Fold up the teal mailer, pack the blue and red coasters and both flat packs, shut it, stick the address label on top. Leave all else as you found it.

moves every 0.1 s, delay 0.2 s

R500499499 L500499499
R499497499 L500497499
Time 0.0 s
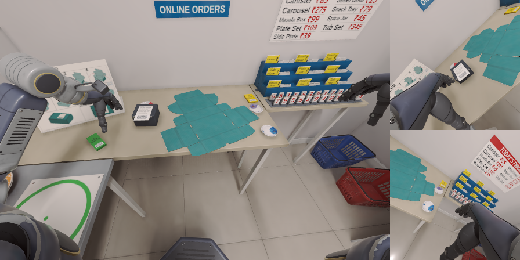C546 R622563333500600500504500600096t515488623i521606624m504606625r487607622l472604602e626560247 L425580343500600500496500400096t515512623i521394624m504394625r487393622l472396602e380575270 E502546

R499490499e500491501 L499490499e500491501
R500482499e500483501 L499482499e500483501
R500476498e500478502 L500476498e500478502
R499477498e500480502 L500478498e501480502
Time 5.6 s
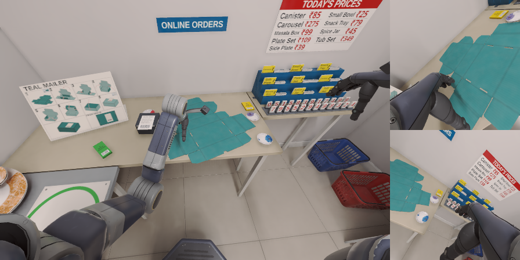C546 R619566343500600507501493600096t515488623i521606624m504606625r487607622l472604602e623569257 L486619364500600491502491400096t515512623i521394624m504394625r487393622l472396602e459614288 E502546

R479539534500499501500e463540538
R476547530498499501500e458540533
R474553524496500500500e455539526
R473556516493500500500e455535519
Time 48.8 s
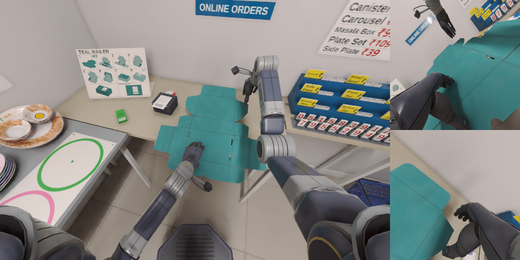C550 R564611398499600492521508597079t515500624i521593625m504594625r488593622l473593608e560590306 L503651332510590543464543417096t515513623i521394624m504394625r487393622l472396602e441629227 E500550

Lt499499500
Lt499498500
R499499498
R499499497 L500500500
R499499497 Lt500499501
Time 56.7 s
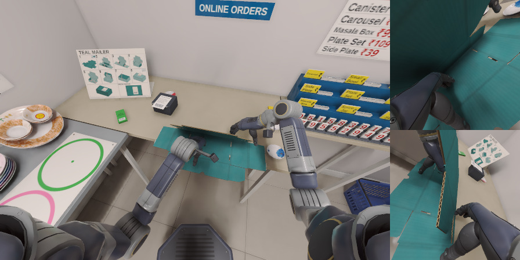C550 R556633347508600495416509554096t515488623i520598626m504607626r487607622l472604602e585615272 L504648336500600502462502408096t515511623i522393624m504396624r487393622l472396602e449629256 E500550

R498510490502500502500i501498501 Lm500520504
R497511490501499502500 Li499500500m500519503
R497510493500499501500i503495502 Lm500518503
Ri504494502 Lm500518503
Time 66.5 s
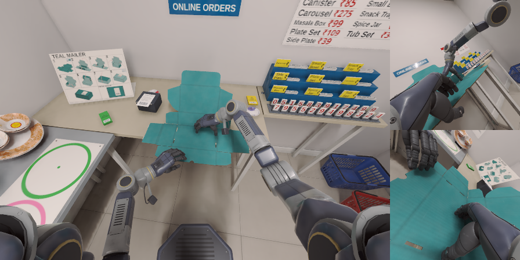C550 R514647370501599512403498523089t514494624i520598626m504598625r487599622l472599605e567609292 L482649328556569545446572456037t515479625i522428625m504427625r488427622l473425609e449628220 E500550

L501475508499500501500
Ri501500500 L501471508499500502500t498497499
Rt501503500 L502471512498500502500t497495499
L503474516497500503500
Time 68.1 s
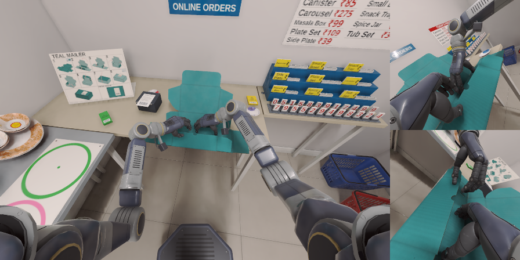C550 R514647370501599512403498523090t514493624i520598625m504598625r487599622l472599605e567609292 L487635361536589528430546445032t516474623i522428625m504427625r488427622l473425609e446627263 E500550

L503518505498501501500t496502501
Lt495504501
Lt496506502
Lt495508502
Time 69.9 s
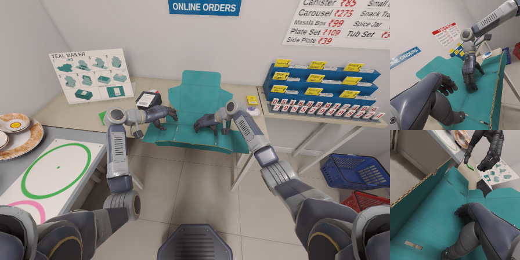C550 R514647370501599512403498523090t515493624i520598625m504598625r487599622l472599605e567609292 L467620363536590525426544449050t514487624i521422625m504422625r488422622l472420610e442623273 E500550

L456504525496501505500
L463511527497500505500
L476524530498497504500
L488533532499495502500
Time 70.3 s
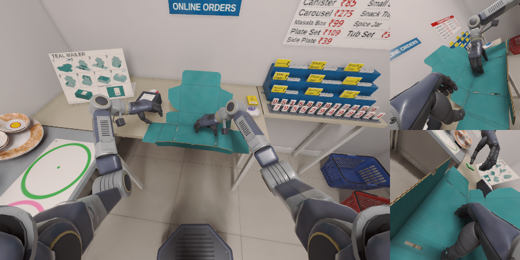C550 R514647370501599512403498523090t515493624i520598625m504598625r487599622l472599605e567609291 L447622374531593519422536448047t515484625i521422625m504422625r488422622l472420609e433614286 E500550

L497535534500495501500
L503532533
L507526529
L509521526
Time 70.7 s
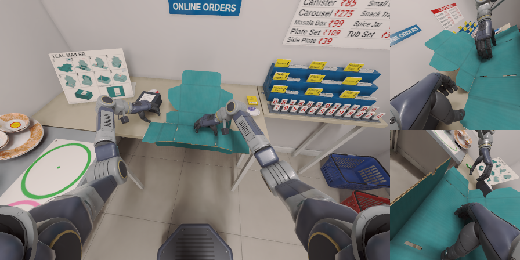C550 R514647370501599512403498523090t515493624i520598625m504598625r487599622l472599605e567609291 L442636388527594519424533444047t515484625i521422625m504422625r488422622l472420609e430606294 E500550

L509517521
L506510511500499501500
hold
hold
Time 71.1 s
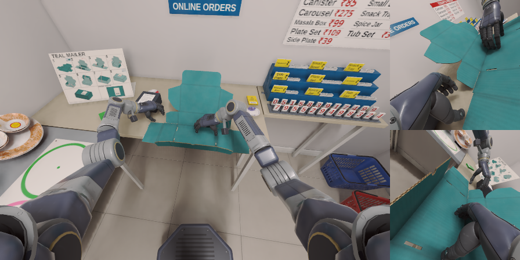C550 R514647370501599512403498523090t515493624i520598625m504598625r487599622l472599605e567609291 L445644397527594519424533443047t515484625i521422625m504422625r488422622l472420609e429594303 E500550

hold
hold
hold
L501501500
hold
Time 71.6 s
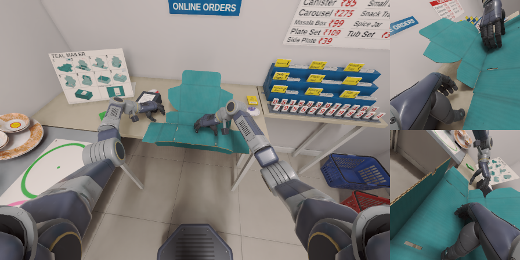C550 R514647370501599512403498523090t515493624i520598625m504598625r487599622l472599605e567609291 L445644398526595519425532443047t515484625i521422625m504422625r488422622l472420609e430593303 E500550

hold
L514501498500496499500
L526500496501493499500t500499500r500501500l500501500
L524499493501494499500t500495499i500503500m500501500
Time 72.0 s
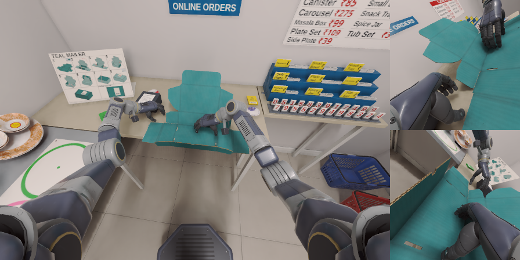C550 R514647370501599512403498523090t515493624i520598625m504598625r487599622l472599605e567609291 L446644398526594520425533442047t515484625i521422625m504422625r488422622l472420609e430594303 E500550

L514496493501496499500t501489498i500506499m500503499r500505500l500505500
L506495491500498500500t501479495i500511498m500506499
L502494488t502470491i499516496m500509498r500503500
L502492485t502478493i500513497m500508499
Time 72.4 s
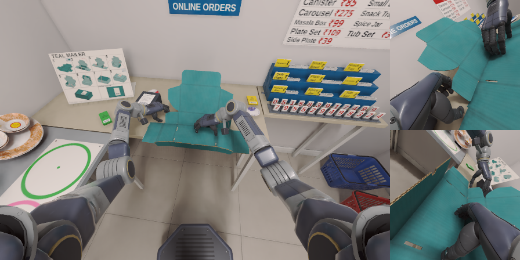C550 R514647370501599512403498523090t515493624i520598625m504598625r487599622l472599605e567609291 L454643395526594523431535437036t516476623i521427625m504424624r488425622l472424610e436606295 E500550

L503490482t501493499i500506500m500506500r500504500l500504500
L508490481500500499500t499506504
L513492483t498519507i500494503m500500502r500504500
L517494485501500499500t499511505i500495502r500505500l500505500
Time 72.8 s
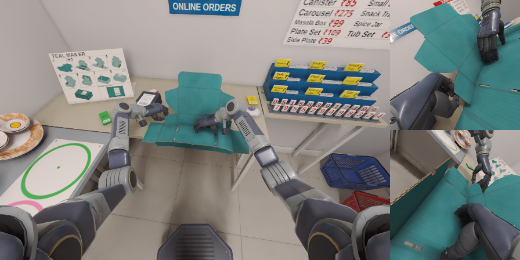C550 R514647370501599512403498523090t515493624i520598625m504598625r487599622l472599605e567609291 L455639387525594523431534436002t517454618i521440623m504434624r488429622l472427610e438612289 E500550

L519495487502499498500t500496499i500501500m500502500r500507500l500507500
L522497490502498497500t502480493i500509497m500505498r500506500l500506500
L523499494502496497500t503472488i500514495m500508497r500504500l500504500
L524501498503494497500i500511496
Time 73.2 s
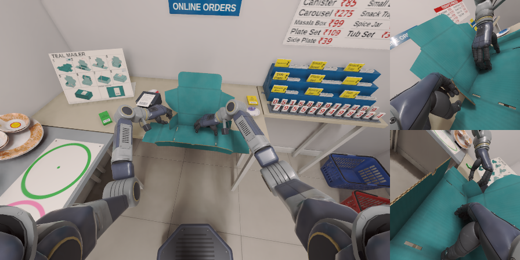C550 R514647370501599512403498523090t515493624i520598625m504598625r487599622l472599605e567609291 L463636381527593526433538436010t516461622i520439624m504435625r488436622l472434610e441618282 E500550

L525503503504493496500t502489495i500508497r500502500l500502500
L524504508505490496500t501498500i500506499m500500501r500503500l500503500
L522505511504488497500t500506503i500502501m500498502r500503500
L520507512504487497500t499512504i500498501m500497502r500503500l500503500
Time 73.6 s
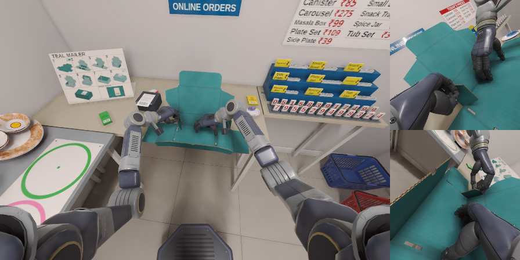C550 R514647370501599512403498523090t515493624i520598625m504598625r487599622l472599605e567609292 L472636380529590532440543433000t516449618i521442623m504441622r488439622l472437610e445622276 E500550

L517508513504487498500i500498501r500503500l500503500
L514510513503489498500t500501500i500501500m500501500
L510507511502491499500t502485494i500508497m500505498
L501492499499499501500t504473487i499514494m500508497
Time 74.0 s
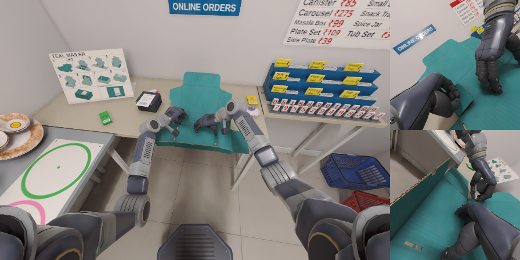C550 R514647370501599512403498523090t514493624i520598625m504598625r487599622l472599605e567609292 L482638386525586544458551425005t515460622i521442624m504439624r488443622l472441610e449624271 E500550

L492475488496508503500t503478489i499512495
L489466489494513504500t502489495i499508497m500501500
L491466495493514504500t502495497i500506498m500499500
L490474493495512503500t501504501i500499500m500495502r500495500l500495500
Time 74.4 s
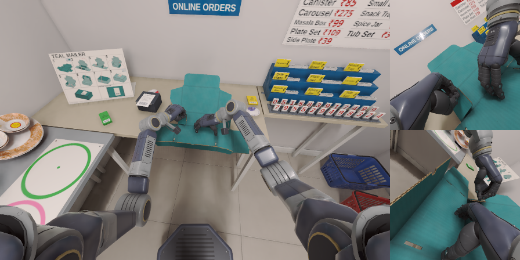C550 R514647370501599512403498523090t515493624i520598625m504598625r487599622l472599605e567609292 L481632385525588541454548425000t514449619i521444624m504444623r488444622l472442610e450624272 E500550

L490484487498509502500t500521504i501488502m500490502r500488500l500488501
L489493481500507501500t500532505i500484502m500485502r500485500l500484500
L489500477500505500500i500483501m500486501l500489500
L489502476501504500500m500490500r500490500l501491499
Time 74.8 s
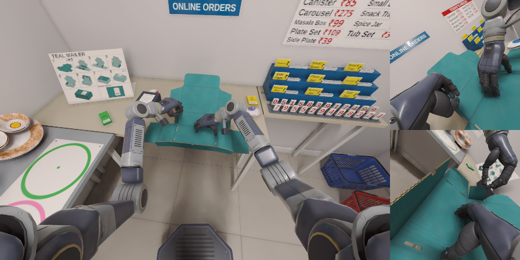C550 R514647370501599511403498523090t515493624i520598625m504598625r487599622l472599605e567609291 L478622380527591532442542430002t515457621i521440625m504439624r488439622l472436610e447620279 E500550

L489502475501504500500
L489502476501504500500
L489502476501505500500
L489502476500505500500t501499500i500501499
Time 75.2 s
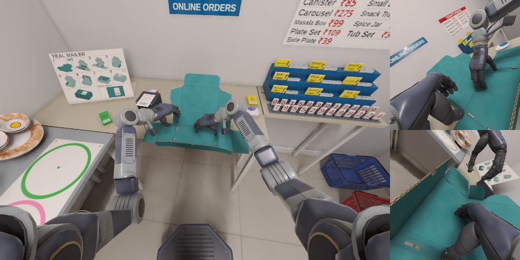C550 R514647370501599512403498523090t515493624i520598625m504598625r487599622l472599605e567609292 L472622368529590532436543436045t514483624i521423626m504424625r488424622l473422609e445624272 E500550

L489501476500504500500
L489501476501504500500
L489502476501504500500
L489502477501504500500
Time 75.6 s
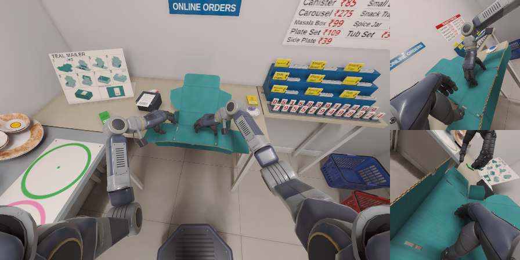C550 R514647370501599512403498523090t515493624i520598625m504598625r487599622l472599605e567609292 L467623357531590532432544441044t515483624i521424625m504423625r488423622l473422609e444627265 E500550

L489502477500504500500
L489502476500505500500
L490501478501504500500
L494501487
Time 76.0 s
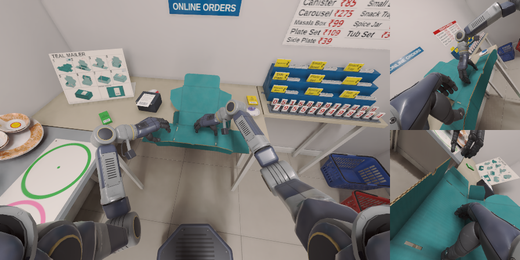C550 R514647370501599512403498523090t514493624i520598625m504598625r487599622l472599605e567609292 L462623345533589531429545446044t515482624i521424625m504423625r488423622l473422609e444629258 E500550

L498501497500501500500
hold
hold
L501501502499500500500
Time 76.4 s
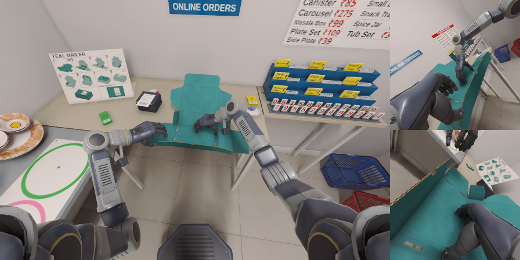C550 R514647370501599512403498523090t514493624i520598625m504598625r487599622l472599605e567609292 L460623340534589531427546449044t515482624i521424625m504423625r488423622l473422609e444630254 E500550

L501504503
L501522510
L501540518
L501541521
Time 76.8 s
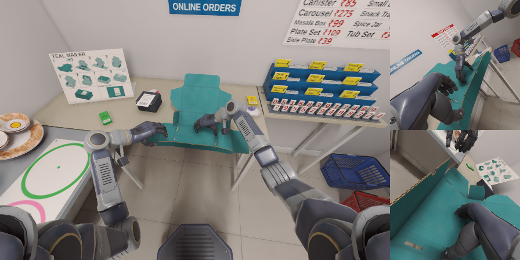C550 R514647370501599512403498523090t514493624i520598625m504598625r487599622l472599605e567609292 L460625341534589531427546449044t515482624i521424625m504423625r488423622l473422609e444629254 E500550

L502532521499501500500
L504517525499505501500
L507504529499509502500
L512497526499513503500t499500500
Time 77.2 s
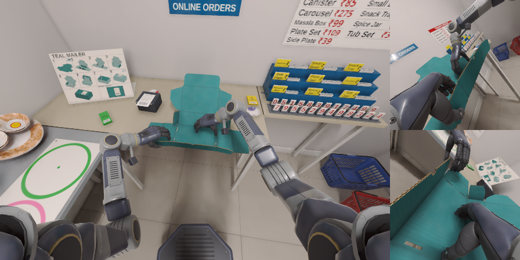C550 R514647370501599512403498523090t514493624i520598625m504598625r487599622l472599605e567609292 L461640349535589529427545449044t515482624i521424625m504423625r488423622l473422609e444629255 E500550

L516495521499516504500
L520495515498517505500
L522495509498517505500t498498500
L525494503497517505500
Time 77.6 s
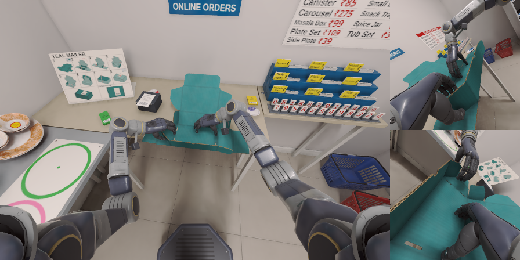C550 R514647370501599512403498523090t514493624i520598625m504598625r487599622l472599605e567609292 L465640359536591521416541464045t516484624i521424625m504423625r488423622l473422609e441624272 E500550

L527493498496516505500
L527493491494513505500t499496500i500500501
L526494485492510505500t500496500
L521496481490506504500
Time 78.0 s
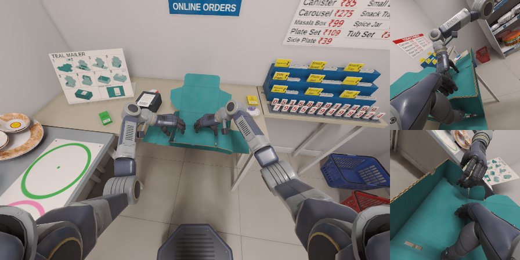C550 R514647370501599512403498523090t515493624i520598625m504598625r487599622l472599605e567609291 L477637360531595506406532487046t514484624i521424625m504423625r488423622l473422609e441617284 E500550

L516499480490504503500
L512502480491503503500t502497500
L507502484493502502500t502498500
L496496502501499499500
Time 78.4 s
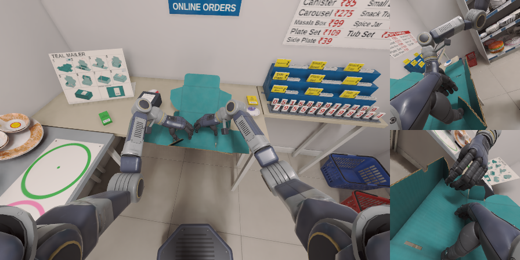C550 R514647370501599512403498523090t515493624i520598625m504598625r487599622l472599605e567609291 L486636350525596490403524492043t513482625i521424626m504423625r488423622l473422609e443616286 E500550

L485488520510497496500t502500500
L476480524513494495500t502501500
L473475518512491495500t501500500i500501500m500501501r500501500l500501500
L472471506509489495500t500501500
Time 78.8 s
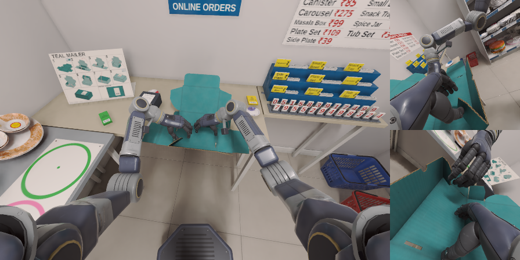C550 R514647370501599512403498523090t515493624i520598625m504598625r487599622l472599605e567609292 L484633352527596493404526492042t515480625i521424626m504423625r488423622l473422609e443616286 E500550

L472472494505489496500m500501500
L468488485502488496500
L462506480500487496500
L459514479499486496500
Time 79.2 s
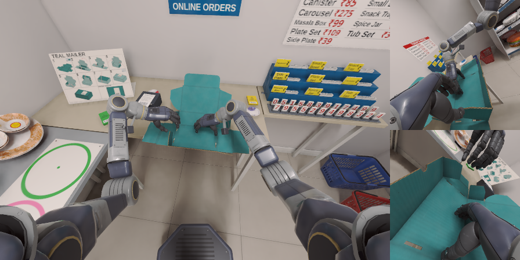C550 R514647370501599512403498523090t515493624i520598625m504598625r487599622l472599605e567609292 L470620355533593513409535480042t516481625i521425626m504424626r488424622l473422609e440617283 E500550

L458515479499486496500
L458515479499486496500
L462516480499487496500
L476522483501487494500
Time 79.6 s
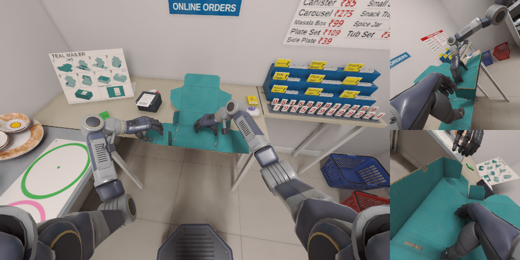C550 R514647370501599512403498523090t515493624i520598625m504598625r487599622l472599605e567609292 L451625345536591520418541460042t516482625i521425626m504425625r488424622l473422609e438624270 E500550

L492529488504488493500
L504534492506489492500
L510536494508489491500
L511537494508489491500
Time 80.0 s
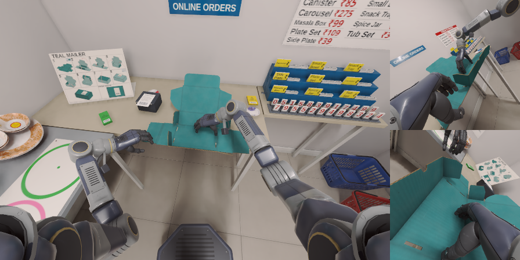C550 R514647370501599512403498523090t514493624i520598625m504598625r487599622l472599605e567609292 L443636338540586531432551448042t515482625i521425626m504425625r488424622l473422609e442629255 E500550

L510535494507489492500
L506522497504493495500
L502508500
hold
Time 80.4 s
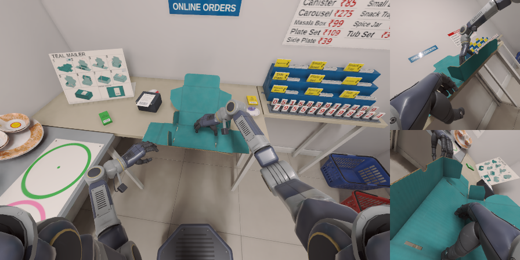C550 R514647370501599512403498523090t514493624i520598625m504598625r487599622l472599605e567609292 L447651336544576547448565444042t515482625i521425626m504425625r488424622l473422609e449631238 E500550

hold
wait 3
L500500502
hold
hold
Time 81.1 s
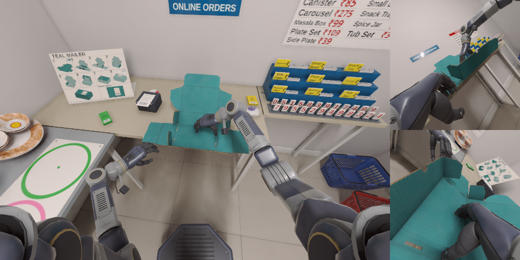C550 R514647370501599512403498523090t514493624i520598625m504598625r487599622l472599605e567609292 L447651336545576548449565444042t515482625i521425626m504425625r488424622l473422609e450630236 E500550

hold
L502520502502498498500
L503540504503496497500
L503542508503495497500
L502534513503496498500
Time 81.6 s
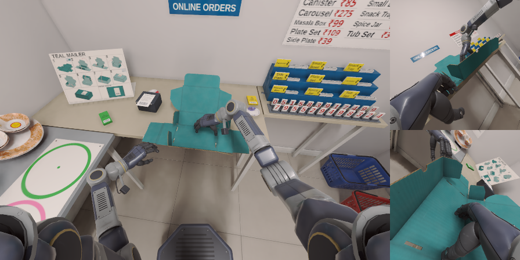C550 R514647370501599512403498523090t514493624i520598625m504598625r487599622l472599605e567609292 L447652337545575548449566444042t515482625i521425626m504425625r488424622l473422609e450630236 E500550

L503520520
L504506526500499500500t500504500i500496500m500496500r500497500l500496500
L503497525r500496500
L502492519500500500500
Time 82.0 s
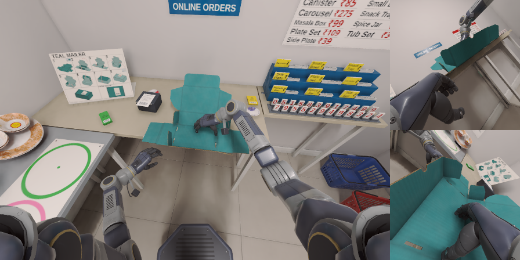C550 R514647370501599512403498523090t514493624i520598625m504598625r487599622l472599605e567609292 L449668342545571554455570445042t515482625i521425626m504425625r488424622l473422609e448631240 E500550

L501485511501500500500
L500480504501500499500t500503500i500497500m500496500r500497500l500497500
L498478501t500505500i500495500m500493500r500495500l500495500
L497477501t500503500i500497500m500494500r500498500l500497500
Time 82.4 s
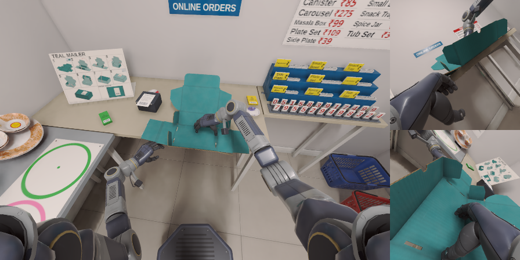C550 R514647370501599512403498523090t514493624i520598625m504598625r487599622l472599605e567609292 L450666350545571554456571445049t515485624i521421626m504421625r488420622l473419609e446631245 E500550

L496477500500501500500t500508500i500492500m500488500r500493500l500495500
L496478499500502501500m500489499
L495478500499503501500m500490499
L494478500498503501500t500504500i500496500m500492499r500496500l500496498
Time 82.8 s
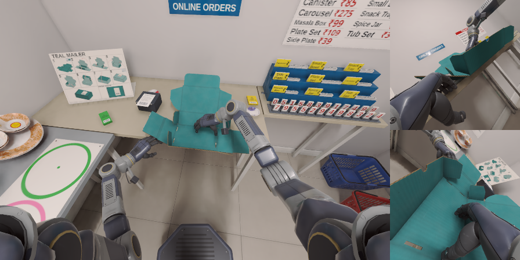C550 R514647370501599512403498523090t514493624i520598625m504598625r487599622l472599605e567609292 L449655350546570555456571446060t515490625i521416626m504414626r488415622l472413609e447631244 E500550

L495477501497502503500t500506500i500495500m500492499r500494500l500494498
L497477502496501504500i500495500m500493500l500494498
L499477502495500504500t500508500i500493500m500491500r500493500l500493497
L501477503495500504500i500492499m500497500l500494497
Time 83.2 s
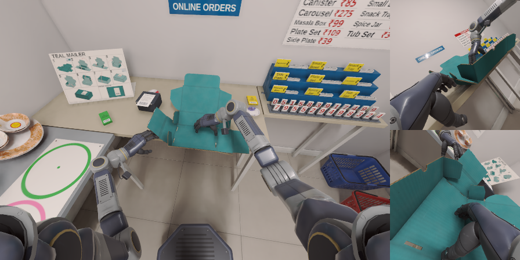C550 R514647370501599512403498523090t514493624i520598625m504598625r487599622l472599605e567609292 L446644350546573551452569445077t515498625i521408626m504403625r487408622l473409608e446630247 E500550

L505479503494501505500i500493499m500503501
L508480502494502506500t500505499i500493499m500500501r500493500l499495497
L512481502495504505500t500507499i500491498m500496501r500493500l499495497
L516481503496506504500t500505499i501490497r500494499
